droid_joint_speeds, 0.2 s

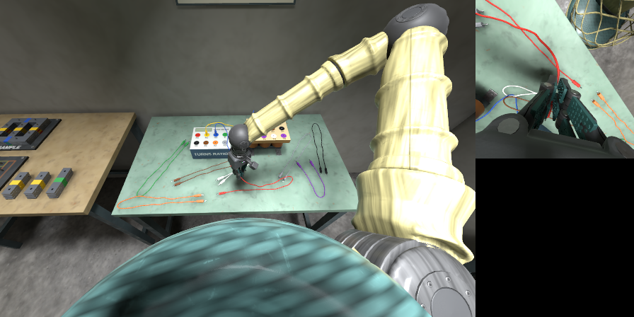R joints 113 40 43 131 82 53 -111, 524 -139 144, 1 4 -100, -30 95 3, 5. Torso joints 788. Base. Head -16 53. Camera 121 -21 808, 58 -17 -80, -28 -96 0

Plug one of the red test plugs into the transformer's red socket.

[0.24, 0.29, 0.04, -0.03, 0.12, 0.20, 1.49, 1.00, -0.006, 0.000, 0.000, 0.00, 0.00, 0.00]
